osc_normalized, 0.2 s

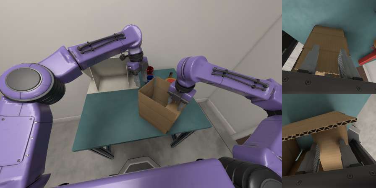R 359 -214 181, 0 -1 -100, -78 -63 1, 45. L 501 -68 224, -20 -16 -97, 63 -78 0, 44. Base. Head -8 50. Camera 125 -11 572, 64 -9 -77, -14 -99 0

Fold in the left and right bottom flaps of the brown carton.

[0.000, 0.000, 0.000, 0.000, 0.000, 0.000, 0.07, -0.032, -0.053, 0.002, 0.000, -0.001, 0.077, 0.06, 0.000, 0.000, 0.000, 0.000, 0.000]
